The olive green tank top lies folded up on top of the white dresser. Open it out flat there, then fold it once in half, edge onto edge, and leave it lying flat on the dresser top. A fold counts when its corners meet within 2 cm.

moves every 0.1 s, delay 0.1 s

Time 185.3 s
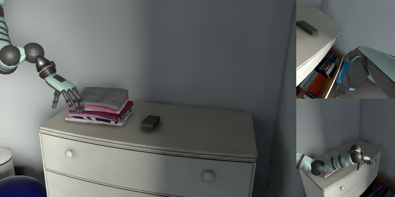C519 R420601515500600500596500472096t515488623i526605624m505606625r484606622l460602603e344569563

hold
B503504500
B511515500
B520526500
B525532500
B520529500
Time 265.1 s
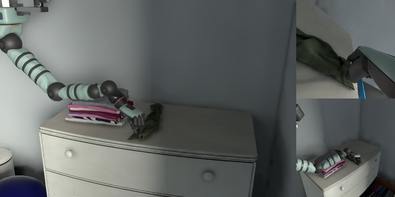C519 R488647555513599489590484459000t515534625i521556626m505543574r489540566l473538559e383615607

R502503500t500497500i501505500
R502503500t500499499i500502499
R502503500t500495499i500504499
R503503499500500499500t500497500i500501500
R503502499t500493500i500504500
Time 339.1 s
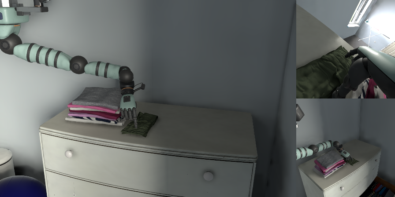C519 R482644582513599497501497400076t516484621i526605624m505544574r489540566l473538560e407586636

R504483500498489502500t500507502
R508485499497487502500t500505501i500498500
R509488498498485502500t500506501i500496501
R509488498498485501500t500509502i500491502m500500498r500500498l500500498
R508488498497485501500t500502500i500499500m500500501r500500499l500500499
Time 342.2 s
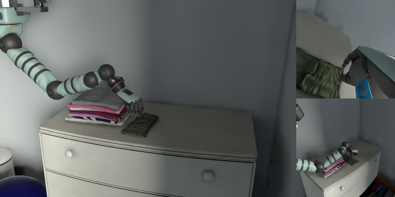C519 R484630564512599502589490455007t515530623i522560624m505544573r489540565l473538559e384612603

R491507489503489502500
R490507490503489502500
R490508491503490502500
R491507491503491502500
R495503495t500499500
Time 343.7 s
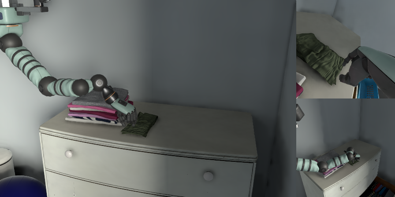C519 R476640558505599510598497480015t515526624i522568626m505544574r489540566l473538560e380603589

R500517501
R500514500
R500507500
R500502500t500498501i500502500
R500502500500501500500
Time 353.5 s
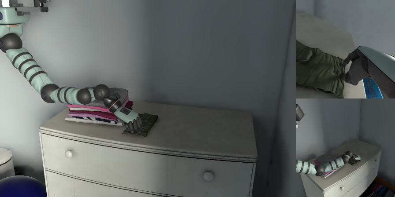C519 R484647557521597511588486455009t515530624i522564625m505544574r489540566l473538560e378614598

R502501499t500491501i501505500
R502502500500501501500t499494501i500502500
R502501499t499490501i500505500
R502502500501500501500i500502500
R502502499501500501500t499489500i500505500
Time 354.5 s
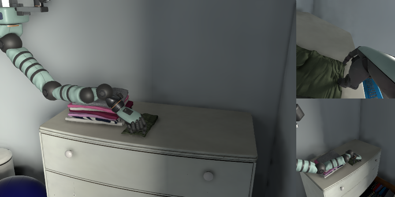C519 R487647556519597512588489454031t515514624i523576625m505544574r489540566l473538560e381611598

R498489500t499494500i500502500
R497477500t500495500i500503500
R496471497498499501500t500501500
R494471494496497501500t501504500i500503500
R493472492495495501500
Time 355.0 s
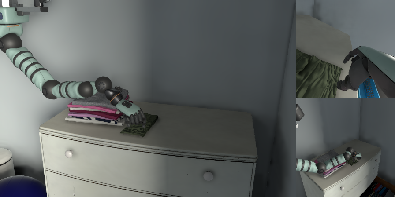C519 R485637555518598510589488455039t514508624i523579625m505544574r489540566l473538560e381609596

R493473491494495502500t500502500i500503500
R493473490493495502500i500502500
R493476492494495501500
R495487495497497501500
hold
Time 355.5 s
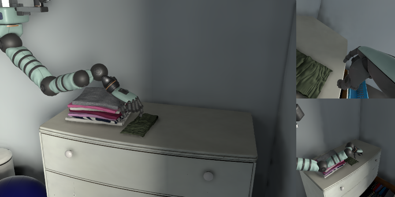C519 R481623550515599500593486465037t515511624i524582625m505544574r489540566l473538560e382603591

hold
R500500500
hold
R495496491499502499500t500496500i500504500
R485490477498504499500t500498500i500501500
R479485467498506499500t500497500i500503500
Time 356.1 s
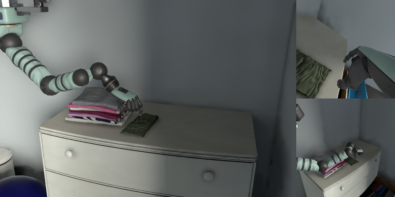C519 R480622548515599499592486464038t515510624i524583625m505544574r489540566l473538560e381602590

R478484465498506499500i500499500
R478484466498506499500t500497500i500503500
R478484466498507499500i500501500
R479484466498507499500t500497500i500504500
R479485466497506499500t501495500i501506500
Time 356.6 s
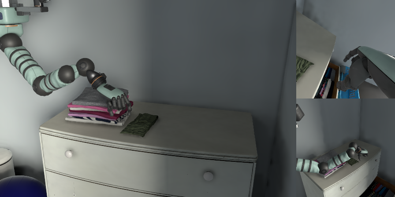C519 R468613529517598494587482454044t514506624i524586626m505544574r489540566l473538560e375599582

R484489475498505500500t501492500i501509500
R493495490t500489500i501510500
Rt500489500i501510500
R500500500t500490499i501510499
hold
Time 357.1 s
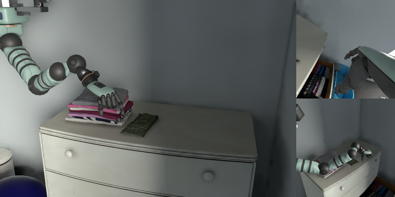C519 R462609519517598490584480449063t515494624i525599626m505544574r489540566l473538560e372597578

R500500500
hold
hold
hold
hold
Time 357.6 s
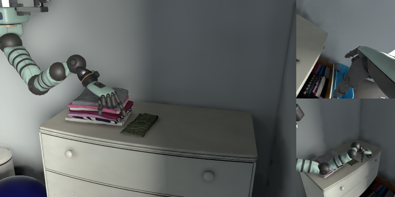C519 R461609519517598490584481449072t515488623i526605624m505544574r489540566l473538560e372597578

hold
hold
hold
hold
hold
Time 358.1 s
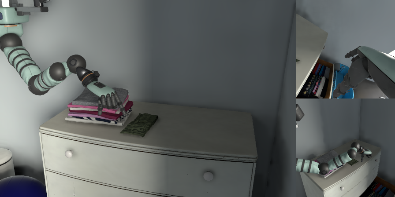C519 R462609519517598490584481449072t515488623i526605624m505544574r489540566l473538560e372597578

done
